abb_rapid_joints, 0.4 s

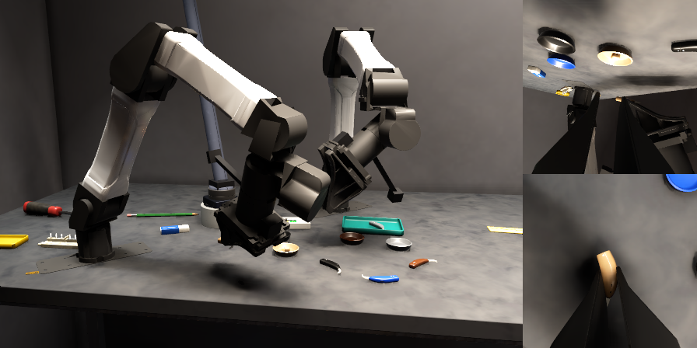R joints 31 28 94 80 73 15, 248 -116 58, -46 7 -88, -17 97 17, 13. L joints 24 2 116 61 41 -87, 271 95 88, -30 -69 -66, 92 -38 -2, 19. Camera 907 -462 321, -83 52 -20, 53 85 0
T_ROB_R: MoveAbsJ [30.8,27.9,94.5,79.8,72.5,15.4], vmax, fine, tool0;
T_ROB_R: g_MoveTo 12.9;
T_ROB_L: MoveAbsJ [24.4,2.0,116.0,60.6,41.1,-86.9], vmax, fine, tool0;
T_ROB_L: g_MoveTo 18.9;

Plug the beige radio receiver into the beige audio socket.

T_ROB_R: MoveAbsJ [20.8,22.9,101.3,75.0,66.2,18.8], vmax, fine, tool0;
T_ROB_R: g_MoveTo 10.1;
T_ROB_L: MoveAbsJ [27.6,3.6,115.5,59.0,41.1,-86.1], vmax, fine, tool0;
